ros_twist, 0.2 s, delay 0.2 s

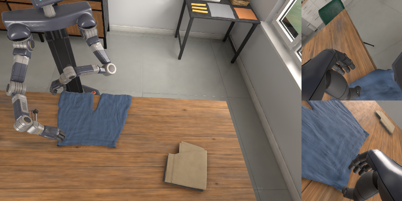R 640 -201 843, 0 1 -100, 34 94 1, 42, tips 15 19 124, 21 76 126, 4 76 125, -12 76 122, -28 78 109. L 283 -105 847, 0 0 -100, 36 93 0, 42, tips 15 -19 124, 21 -75 125, 4 -75 125, -13 -76 121, -28 -78 109. Base. Camera 1324 -26 2044, -48 35 -81, 45 89 12

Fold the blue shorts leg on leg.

right_twist: {linear: {x: -0.003, y: -0.006, z: -0.056}, angular: {x: 0.00, y: -0.04, z: 0.06}}
right_gripper: {position: 0.042}
right_thumb: {thumb_x: 0.000, thumb_y: 0.000, thumb_z: 0.000}
right_index: {index_x: 0.000, index_y: 0.000, index_z: 0.000}
right_middle: {middle_x: 0.000, middle_y: 0.000, middle_z: 0.000}
right_ring: {ring_x: 0.000, ring_y: 0.000, ring_z: 0.000}
right_little: {little_x: 0.000, little_y: 0.000, little_z: 0.000}
left_twist: {linear: {x: -0.008, y: -0.004, z: -0.057}, angular: {x: -0.02, y: 0.01, z: -0.12}}
left_gripper: {position: 0.042}
left_thumb: {thumb_x: 0.000, thumb_y: 0.000, thumb_z: 0.000}
left_index: {index_x: 0.000, index_y: 0.000, index_z: 0.000}
left_middle: {middle_x: 0.000, middle_y: 0.000, middle_z: 0.000}
left_ring: {ring_x: 0.000, ring_y: 0.000, ring_z: 0.000}
left_little: {little_x: 0.000, little_y: 0.000, little_z: 0.000}
cmd_vel: {linear: {x: 0.000, y: 0.000}, angular: {z: 0.00}}
